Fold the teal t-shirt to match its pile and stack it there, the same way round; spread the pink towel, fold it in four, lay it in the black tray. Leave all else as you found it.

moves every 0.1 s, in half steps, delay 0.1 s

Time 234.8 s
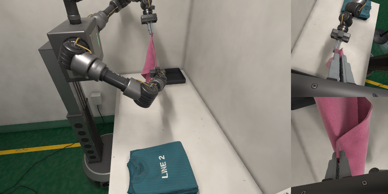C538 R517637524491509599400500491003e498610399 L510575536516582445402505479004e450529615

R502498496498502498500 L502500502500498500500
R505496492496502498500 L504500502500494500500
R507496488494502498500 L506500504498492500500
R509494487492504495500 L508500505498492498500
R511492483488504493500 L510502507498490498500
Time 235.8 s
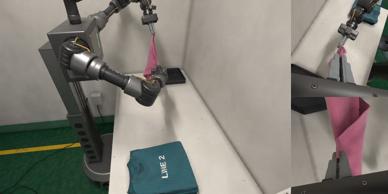C538 R521634517499524597400506497003e501600391 L514576538526581448407506463004e449531616

R518484477485506491500 L515500511498482498500
R517482479485506491500 L515500511498482498500
R517482479483506491500 L515502511498480498500
R517480479483508491500 L515502511498480496500
R517478481485508491500 L515502511500482496500
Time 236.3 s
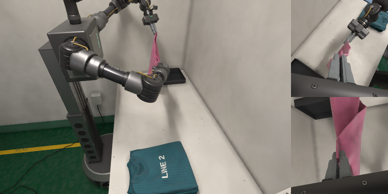C538 R526630512506536593401514501003e504590388 L518577541536580451414507449004e448532618

R517480481484508493500 L515500511500482498500
R517480481484506493500 L515502511498482498500
R517478481483506491500e510448499 L517502511498482498500e498496500
R517476483483506491500e510446501 L515502511498482498500
R515476483485506491500e508452501 L515500511500482498500
